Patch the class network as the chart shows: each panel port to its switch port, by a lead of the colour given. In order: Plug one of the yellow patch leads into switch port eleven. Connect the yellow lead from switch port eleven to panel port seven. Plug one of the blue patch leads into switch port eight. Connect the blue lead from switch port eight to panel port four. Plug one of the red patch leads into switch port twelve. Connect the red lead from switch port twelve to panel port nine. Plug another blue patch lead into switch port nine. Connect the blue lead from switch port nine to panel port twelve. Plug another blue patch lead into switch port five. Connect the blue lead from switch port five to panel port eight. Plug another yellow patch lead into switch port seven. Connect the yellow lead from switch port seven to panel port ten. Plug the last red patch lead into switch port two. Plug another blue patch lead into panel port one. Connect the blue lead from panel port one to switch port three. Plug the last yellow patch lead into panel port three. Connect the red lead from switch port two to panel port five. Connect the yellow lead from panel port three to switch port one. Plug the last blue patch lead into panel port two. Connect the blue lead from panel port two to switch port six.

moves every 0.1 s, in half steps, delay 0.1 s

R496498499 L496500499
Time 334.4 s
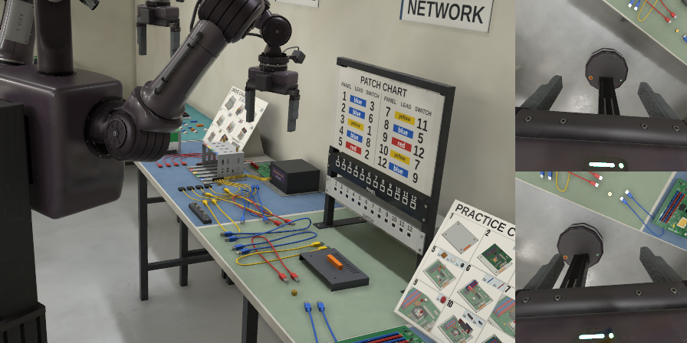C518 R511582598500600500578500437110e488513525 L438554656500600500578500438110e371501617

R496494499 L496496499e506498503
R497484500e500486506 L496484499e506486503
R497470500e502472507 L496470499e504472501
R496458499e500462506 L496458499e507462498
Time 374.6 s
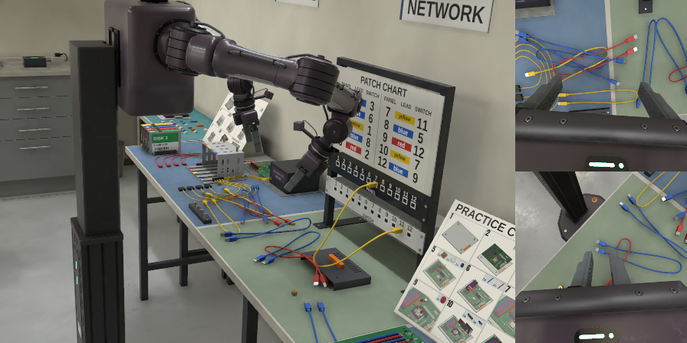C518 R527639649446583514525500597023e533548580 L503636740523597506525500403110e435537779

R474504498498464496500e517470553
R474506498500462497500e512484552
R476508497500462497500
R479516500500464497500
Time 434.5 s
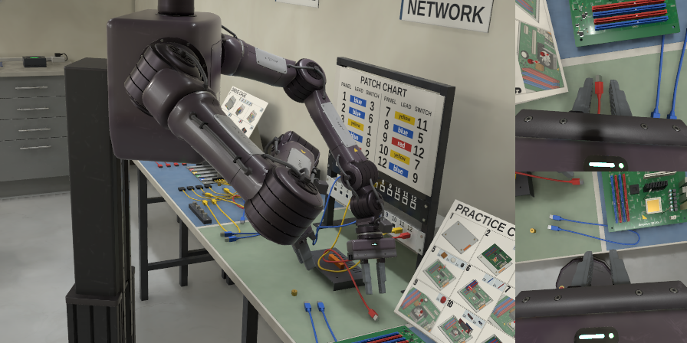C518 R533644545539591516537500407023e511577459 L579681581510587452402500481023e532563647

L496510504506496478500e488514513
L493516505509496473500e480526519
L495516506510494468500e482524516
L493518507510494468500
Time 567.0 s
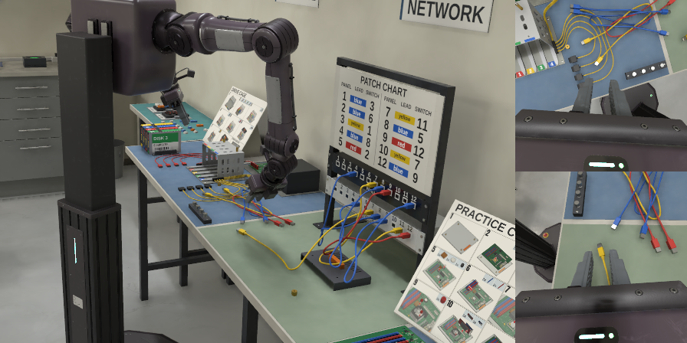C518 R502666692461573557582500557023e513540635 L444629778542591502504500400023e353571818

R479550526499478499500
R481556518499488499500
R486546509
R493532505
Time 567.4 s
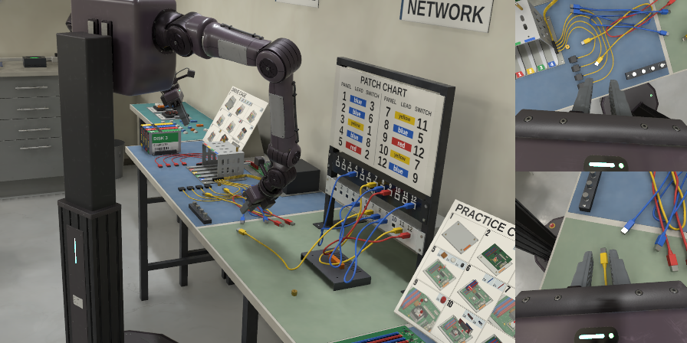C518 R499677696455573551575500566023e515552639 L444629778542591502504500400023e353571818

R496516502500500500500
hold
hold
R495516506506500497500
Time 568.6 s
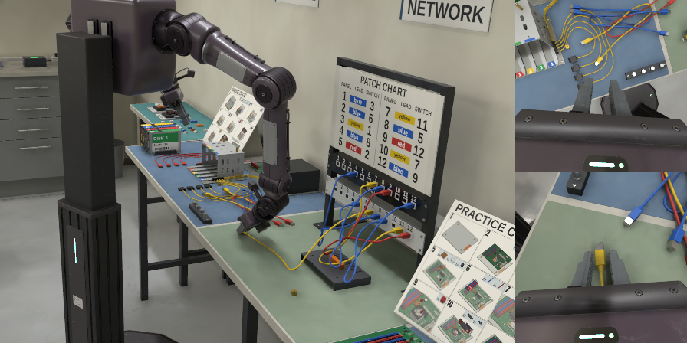C518 R497694700459570559575490565023e513569645 L444629778542591502504500400023e353571818

hold
hold
R499498499500500500477
hold
hold
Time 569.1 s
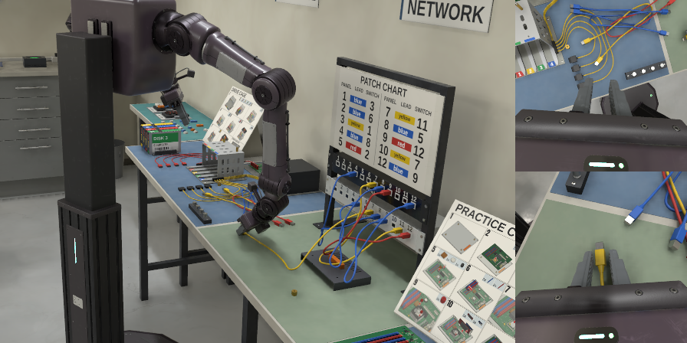C518 R497695700459570559575490565023e513569645 L444629778542591502504500400023e353571818

hold
hold
hold
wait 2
R500474497
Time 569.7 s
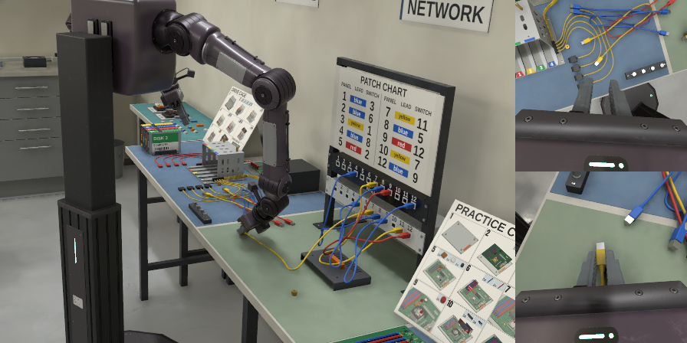C518 R497695700459570559575490565013e513569645 L444629778542591502504500400023e353571818

R505446491500502500500
R515430484500506500500
R522424479500514500500
R536424473500524503500
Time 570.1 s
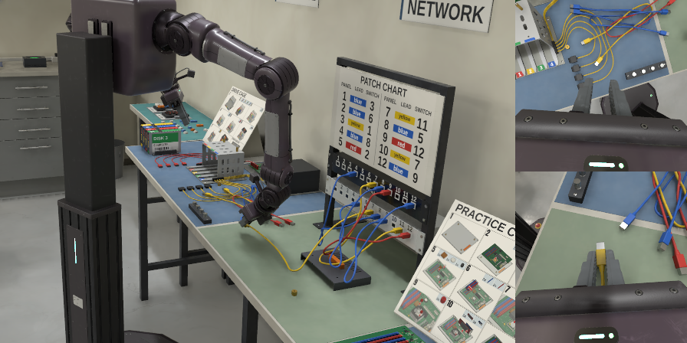C518 R500683697461570560578490562013e514555639 L444629778542591502504500400023e353571818

R547424467500532503500
R553424462500536503500
R553424459500538503500
R552424461500538503500e485428487
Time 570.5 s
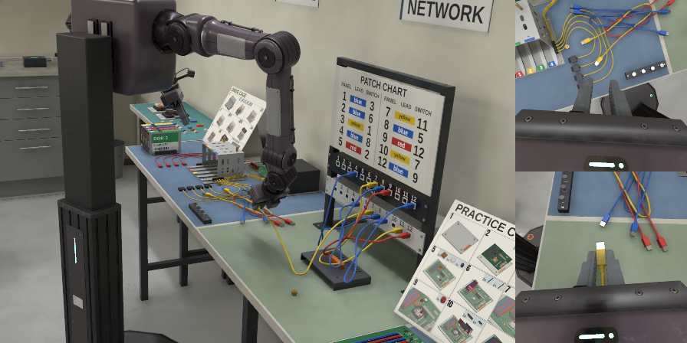C518 R511666690476570567591492541013e513538635 L444629778542591502504500400023e353571818

R553424462500538503500e478434483
R553424462500538503500e477436487
R553424462500538503500
R552426461500538503500
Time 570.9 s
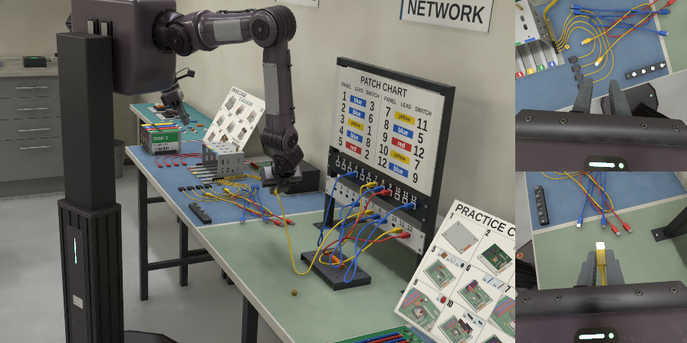C518 R523650681494571571599494513013e508523632 L444629778542591502504500400023e353571818

R553424462500538503500
R553424462502536504500
R553424462502536504500
R553424462500538503500
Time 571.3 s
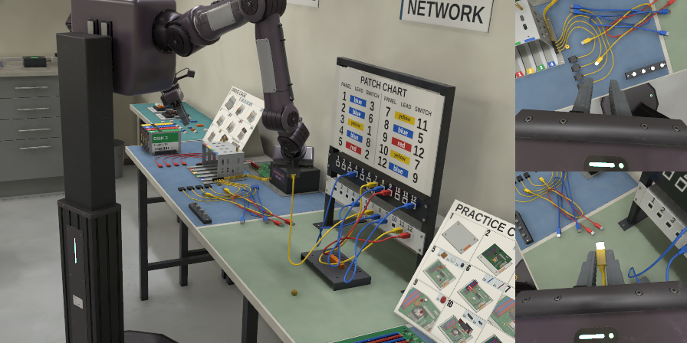C518 R536633673513570570599497484013e500509631 L444629778542591502504500400023e353571818

R553424462501538501500
R552430461501538501500
R552440458501538501500
R554464452501538501500
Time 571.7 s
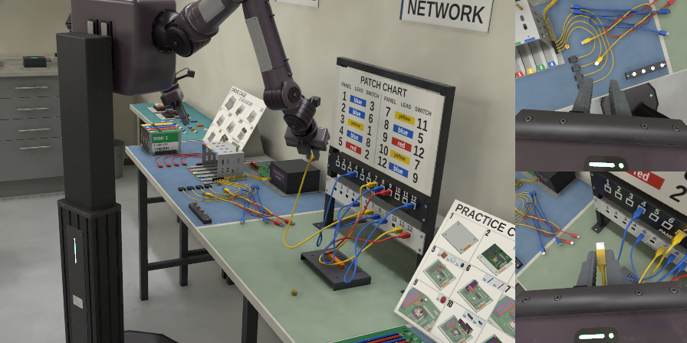C518 R549617664532571563590499456013e490499630 L444629778542591502504500400023e353571818

R557494444500538500500
R558518436500538500500
R557530435500538500500
R556534432499538499500
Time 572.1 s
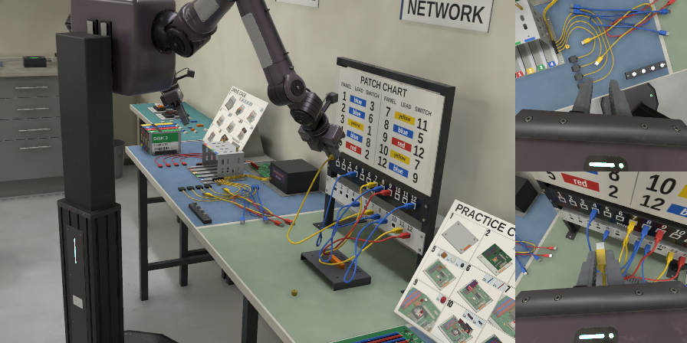C518 R562617651548571552573501432013e490504626 L444629778542591502504500400023e353571818

R555534434499538499500
R555534437499536499500
R554536441497534500500
R552540461500528500500
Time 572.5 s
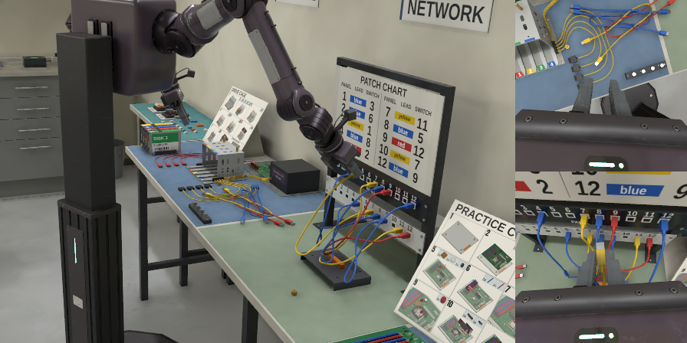C518 R575625637561571537552500414013e494514624 L444629778542591502504500400023e353571818

R550544481500518500500
R545542501499510499500
R540538512
R532524516
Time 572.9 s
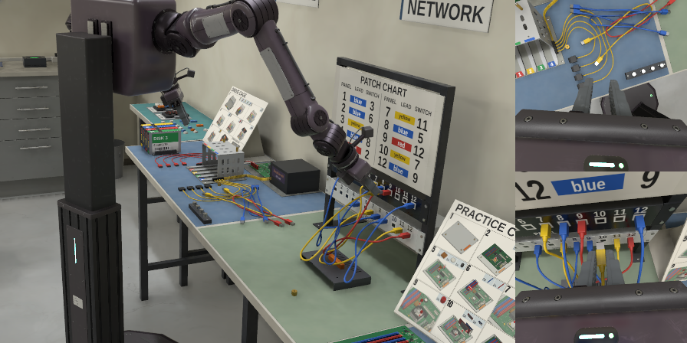C518 R587635634565571529541500409013e501524625 L444629778542591502504500400023e353571818

R525508514
R516500509
R509498505
R504498504
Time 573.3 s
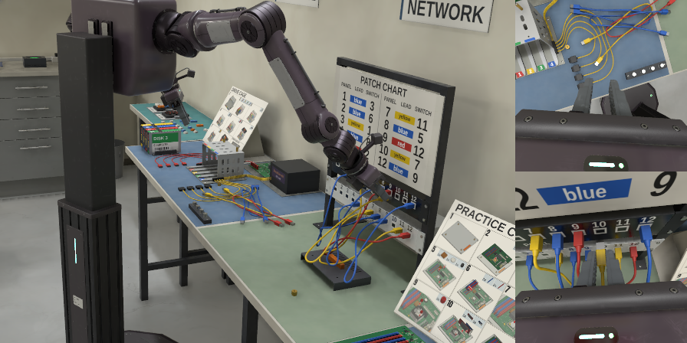C518 R592638637565571529541500409013e503527626 L444629778542591502504500400023e353571818

hold
R497498500
hold
hold
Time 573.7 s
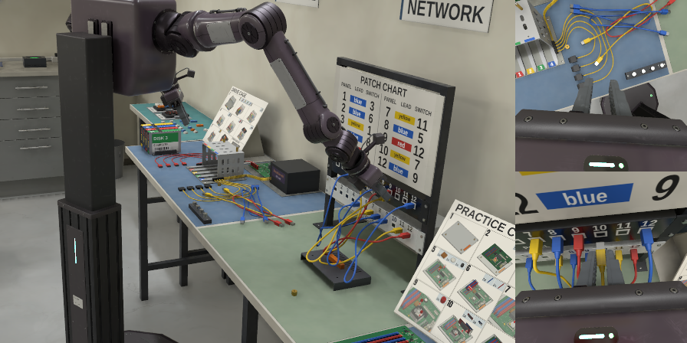C518 R593638637565570529541500409013e503528626 L444629778542591502504500400023e353571818

R503496500499500504500
R508496500497500506500
R511496502499500504500
R512496505497500503500
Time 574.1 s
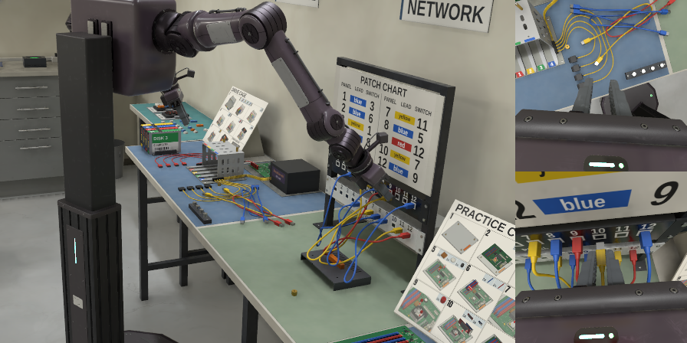C518 R595638638562573528541500409013e504528627 L444629778542591502504500400023e353571818

R512496505499500501500
R512498505
R512496505
R516498506
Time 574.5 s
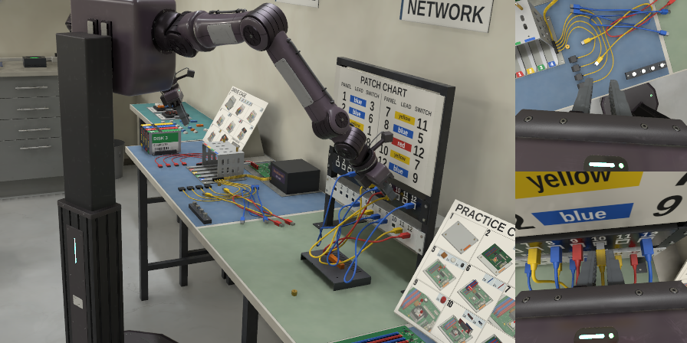C518 R597638639561574528541500409013e505529627 L444629778542591502504500400023e353571818

hold
hold
hold
R514496505501500496500
R522494509
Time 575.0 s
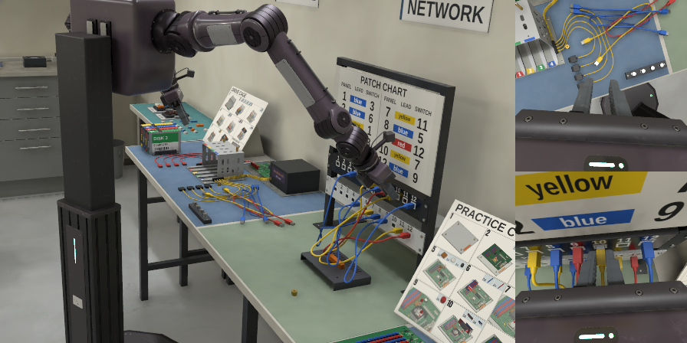C518 R598638639561574528541500409013e505530628 L444629778542591502504500400023e354571818

R527492511501500493500
R532490513502500491500
hold
hold
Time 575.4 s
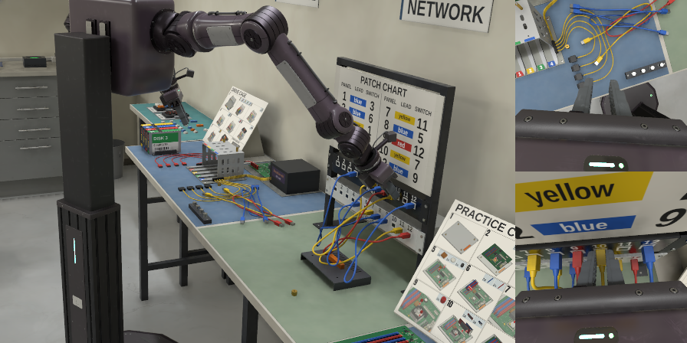C518 R599638640561574528541501409013e506530628 L444629778542591502504500400023e354571818

R516492506
R507494501501502496500
R500496500
R496498499500500497500
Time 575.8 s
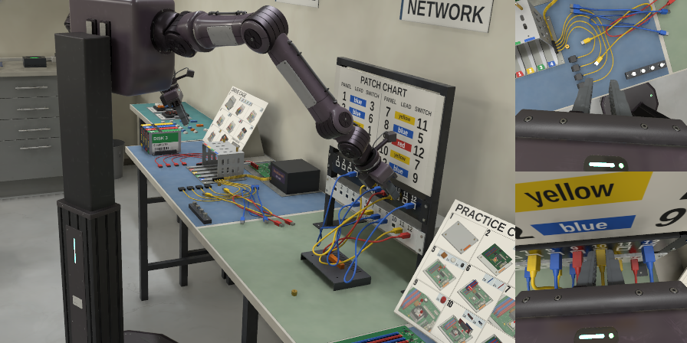C518 R599638640561574528541501409013e506530628 L444629778542591502504500400023e354571818

R496498499
hold
hold
hold
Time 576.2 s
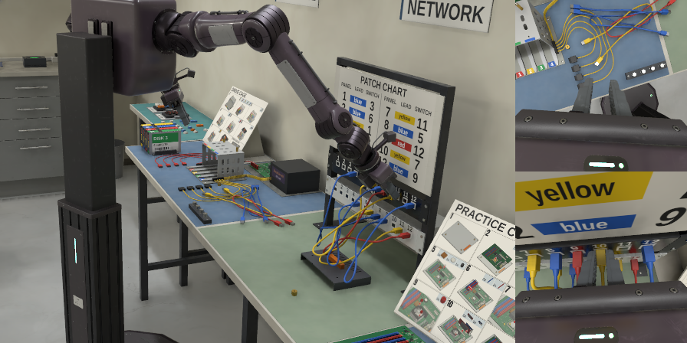C518 R599638640562573528541500409013e506529628 L444629778542591502504500400023e353571818

hold
hold
R494498497
hold
R493496496
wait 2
